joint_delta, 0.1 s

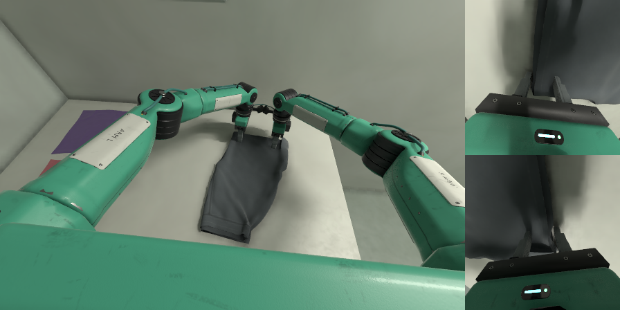R joints 67 17 -83 56 78 -83 -43, 690 -126 817, -15 3 -99, 98 -14 -15, 47. L joints 76 -2 -108 36 100 -76 -61, 711 25 817, -15 3 -99, -98 14 16, 46. Torso joints 703. Base. Head 6 54. Camera 129 7 1483, 57 6 -82, 10 -100 0

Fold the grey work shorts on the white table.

R496498505497517478496485 L495498505494510472493486 B500500500 E500500
